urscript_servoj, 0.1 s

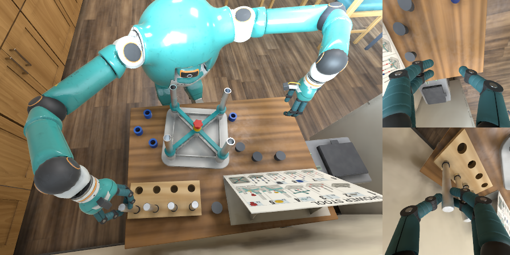R joints 71 84 -13 91 89 -92 -98, 584 -403 207, 32 19 -93, -51 86 0, 12, tips 0 -15 144, 12 15 146, -12 14 146. L joints 111 92 -63 116 -75 96 -158, 460 300 198, -1 1 -100, -87 49 1, 49, tips 0 34 145, 12 -32 146, -12 -32 146. Torso joints 314. Base. Camera 669 -243 787, -40 20 -89, 38 92 4
servoj([1.2349, 1.4704, -0.2325, 1.5900, 1.5560, -1.5999, -1.7057]) # right
rq_move(231) # right
set_thumb([0.000, -0.015, 0.144]) # right
set_index([0.012, 0.015, 0.146]) # right
set_middle([-0.012, 0.014, 0.146]) # right
servoj([1.9328, 1.6133, -1.1051, 2.0234, -1.3143, 1.6710, -2.7567]) # left
rq_move(156) # left
set_thumb([0.000, 0.034, 0.145]) # left
set_index([0.012, -0.032, 0.146]) # left
set_middle([-0.012, -0.032, 0.146]) # left
set_torso([0.314])
set_base([0.000, 0.000, 0.0000])

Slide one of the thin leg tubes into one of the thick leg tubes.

servoj([1.2530, 1.4721, -0.2333, 1.5853, 1.5588, -1.6143, -1.7043]) # right
rq_move(255) # right
set_thumb([0.000, 0.003, 0.136]) # right
set_index([0.012, 0.000, 0.140]) # right
set_middle([-0.012, 0.000, 0.140]) # right
set_thumb([0.000, 0.033, 0.145]) # left
set_index([0.012, -0.033, 0.146]) # left
